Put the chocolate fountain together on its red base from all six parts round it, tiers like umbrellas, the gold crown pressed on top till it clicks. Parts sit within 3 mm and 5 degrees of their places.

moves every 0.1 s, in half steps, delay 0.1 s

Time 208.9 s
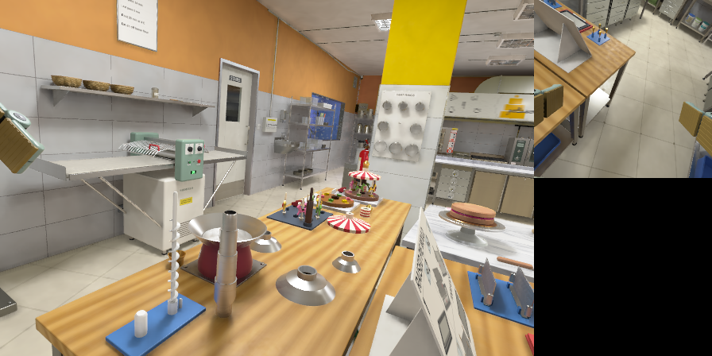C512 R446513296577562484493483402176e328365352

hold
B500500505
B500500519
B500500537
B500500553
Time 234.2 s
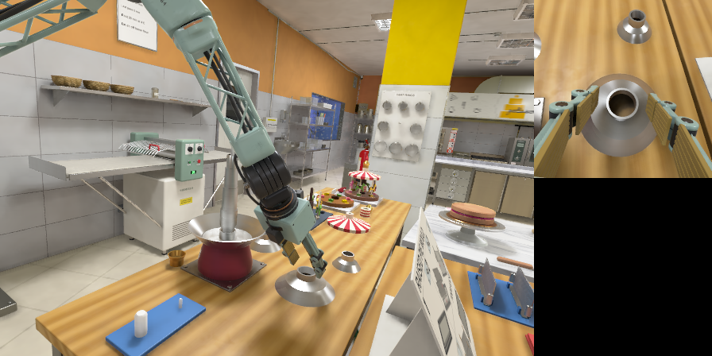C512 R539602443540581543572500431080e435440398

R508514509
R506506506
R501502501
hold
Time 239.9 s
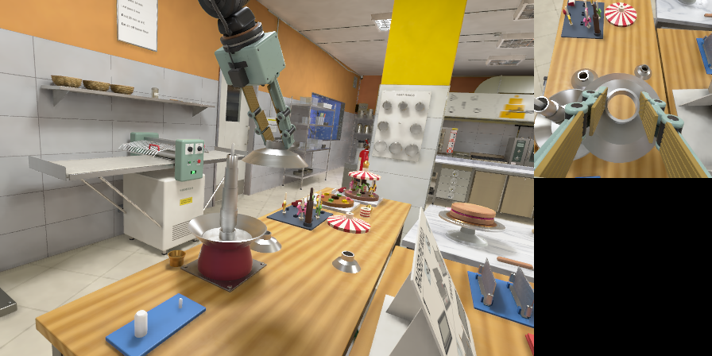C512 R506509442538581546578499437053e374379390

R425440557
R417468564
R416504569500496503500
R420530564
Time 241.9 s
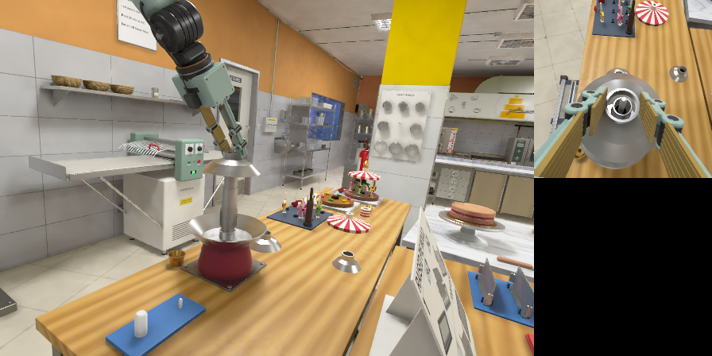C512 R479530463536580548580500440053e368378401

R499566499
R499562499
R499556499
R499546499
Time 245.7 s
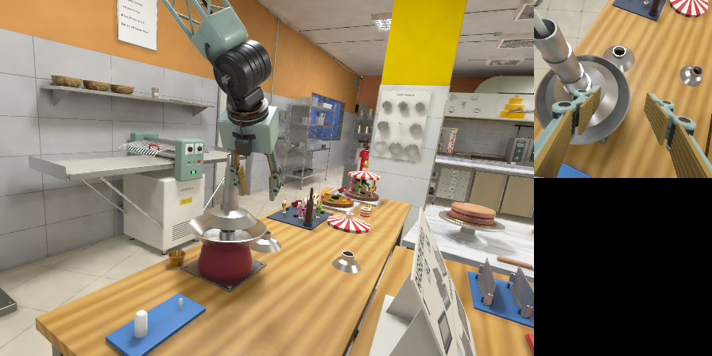C512 R503552449510583555598502480075e407404393

R560536592501472496500
R547540599501472496500
R539544602501472496500
R527546602504472496500
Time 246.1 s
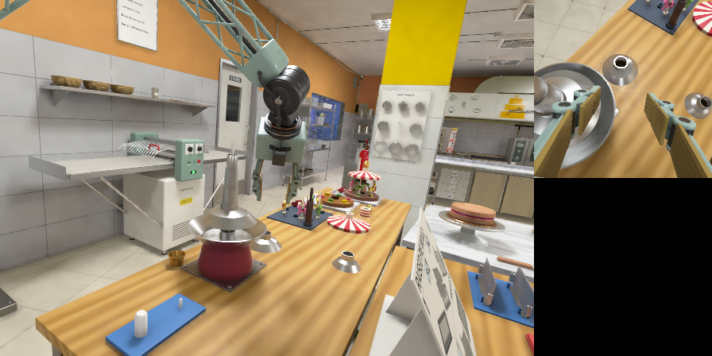C512 R514560468498584555600502502075e421421404

R520550601504472496500
R515558598503474497500
R508566596503476497500
R498576586503478497500
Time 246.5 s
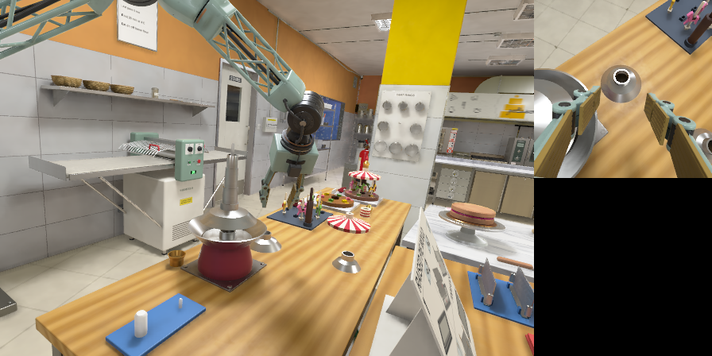C512 R517571487487584553598502522075e431439416

R491582576503480497500
R488582562503484497500
R485572551503488497500
R488556537503492497500
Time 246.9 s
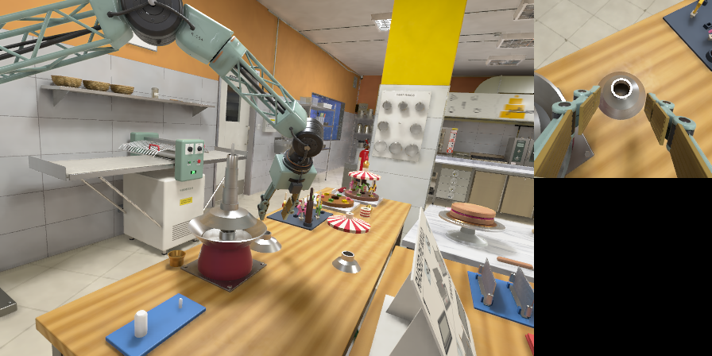C512 R515587500480584551594502535075e436454426

R491540528503494497500
R494526517
hold
hold
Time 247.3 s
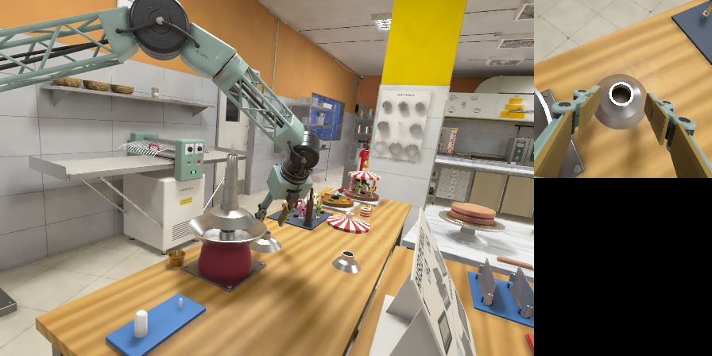C512 R513594504479584551593501537075e437458429

hold
R499502501
R497514508
R494526517
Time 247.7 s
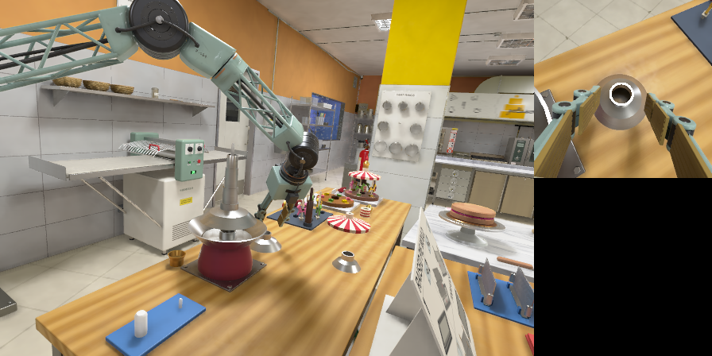C512 R513594505479584551593500537075e437458429

R491538525
R488540525
R490538524
R493532518
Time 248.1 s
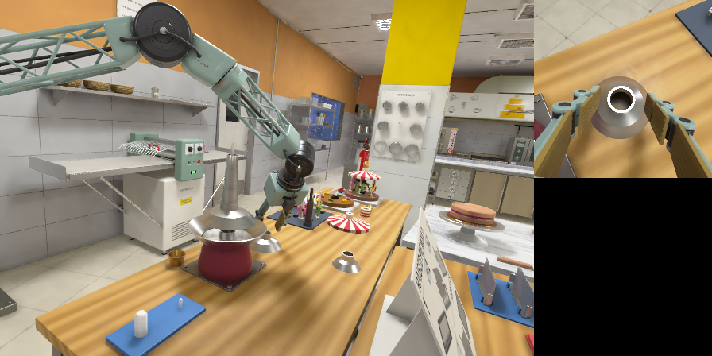C512 R511602510479584551593501537075e438463433

R494522514
R496516510
hold
R500504500
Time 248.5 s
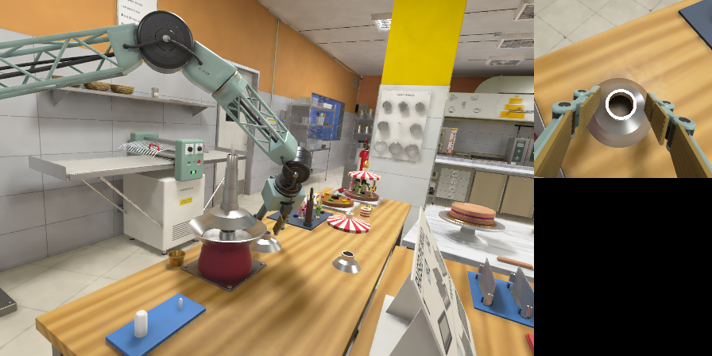C512 R510606512479584551593500537075e438466435

R500500500500500500460
R500500500
hold
hold
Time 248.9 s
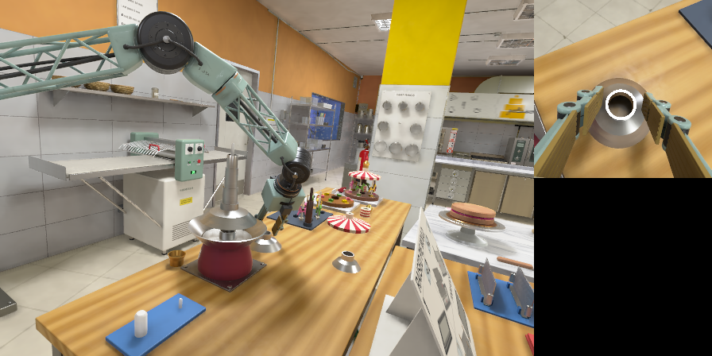C512 R510606512479584551593500537052e438466435

hold
hold
hold
hold
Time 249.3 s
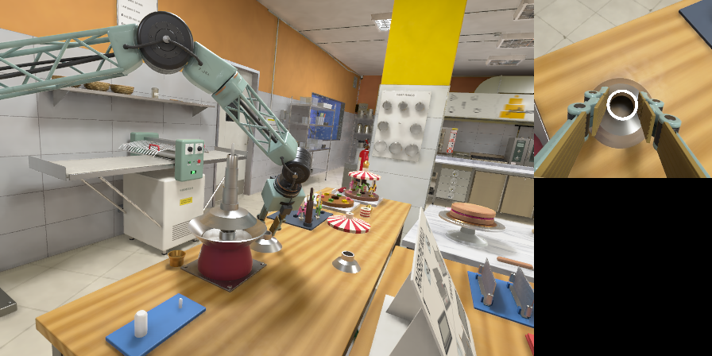C512 R510606512479584551593500537047e438466435

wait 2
R500484500
R500464500500502500500
R499434496500506500500
R497416494499510499500
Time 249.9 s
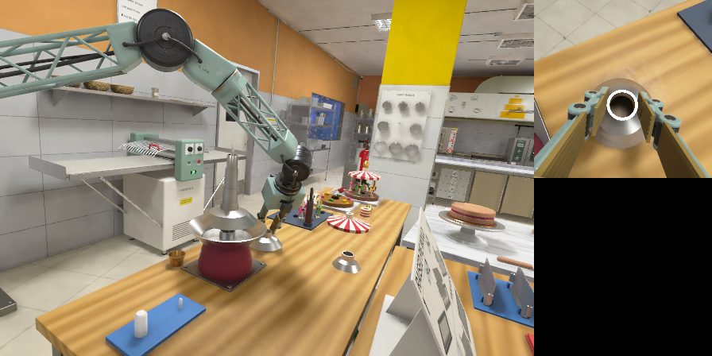C512 R510601512480583551593500536047e436460434

R496398490500514500500
R494392489499516501500
R490388484499516501500
R489386483499516501500
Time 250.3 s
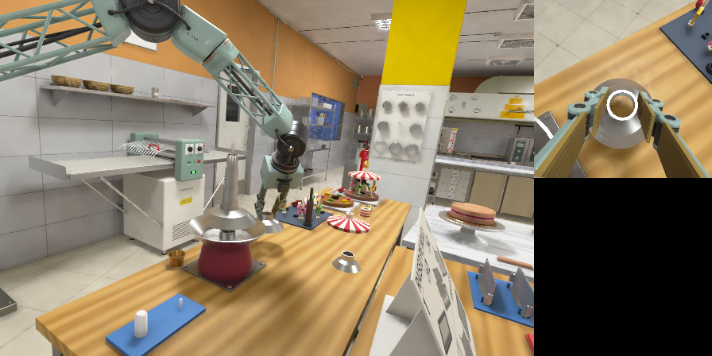C512 R509581510487584553597499525047e428441430

R489388480499518501500
R490390479500520503500
R487390479500522503500
R486388477500522503500
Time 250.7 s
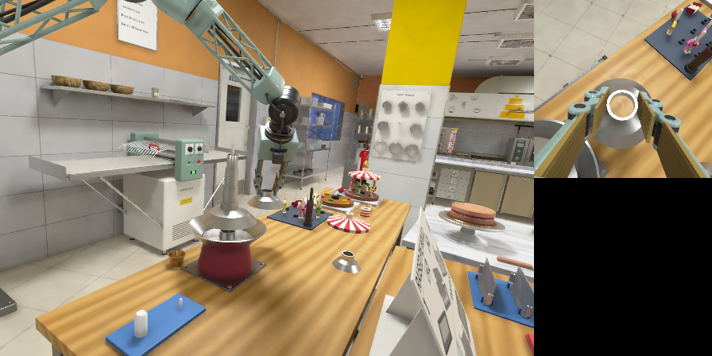C512 R507558505495583555599499511047e416422424

R485390476499522501500
R485394473499522501500
R480394469499522501500
R476394464499522501500
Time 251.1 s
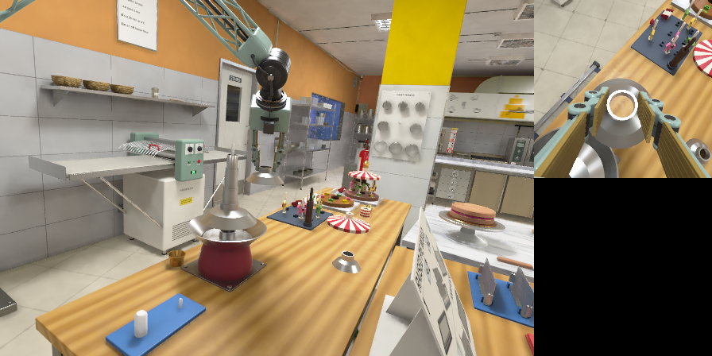C512 R504535500504583555600500493047e401404418

R472398460499522501500
R471400456499522501500
R466406449499520501500
R462414442499520501500
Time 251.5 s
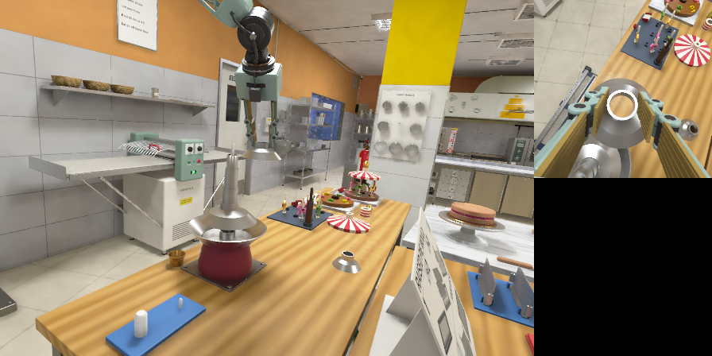C512 R498514491513583554597499477047e385389410

R454434430499520501500
R444456420500520503500
R441492418500516503500
R444522423497514503500
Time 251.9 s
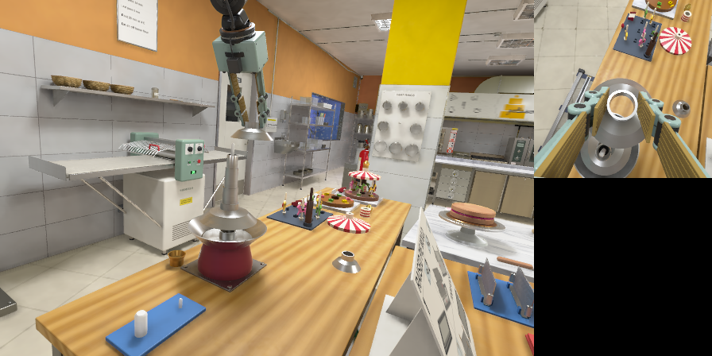C512 R488502476522583552593499462047e367377401

R455548437497512503500
R466560454496510504500
R482562473497508503500
R492554489497504503500
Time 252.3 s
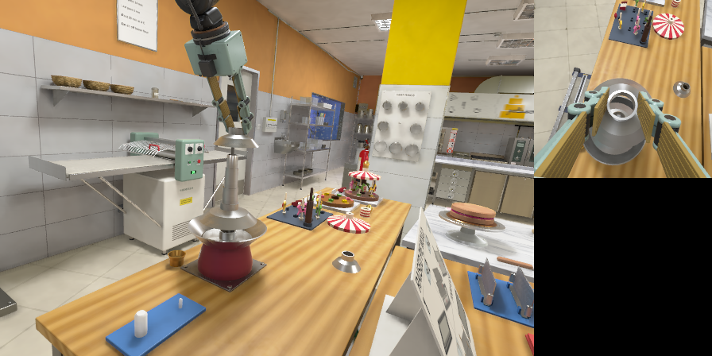C512 R480511464526583550589500454047e364375398

R497540497
R499528499
hold
hold
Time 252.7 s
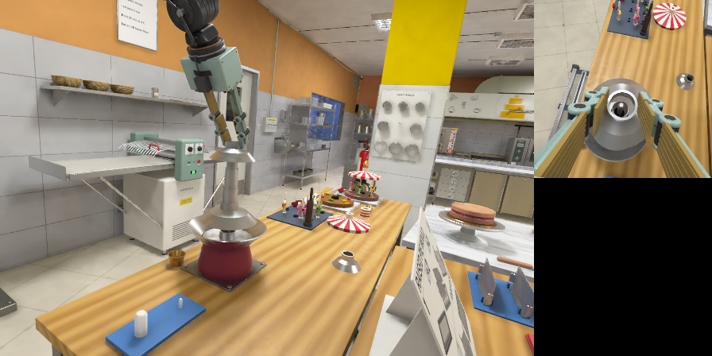C512 R479519464525584549588500453047e367377399

R499500499
R500500500
R500504500
R500514500
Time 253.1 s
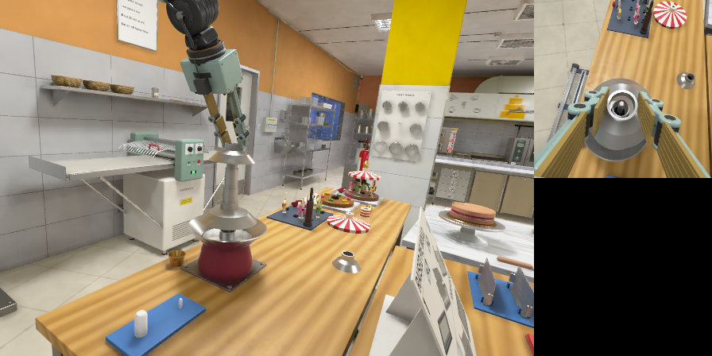C512 R479519463525584548588500453047e367377399

R500530500
R500544500
R500550500
R500544500500502500500
